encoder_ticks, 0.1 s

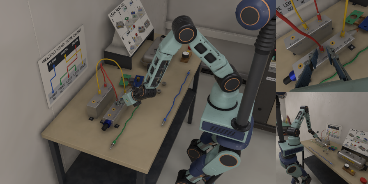R joints -32 36 -3 125 -110 36 157, 553 104 81, 67 -29 -69, -40 -92 0, 32. Torso joints 369. Base. Camera -36 1266 1204, 30 -72 -63, -92 -39 0
1686,2459,2009,3476,797,2455,3836,32,369,0,0,2048

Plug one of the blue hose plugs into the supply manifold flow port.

1666,2387,2014,3530,855,2460,3779,32,369,0,0,2048
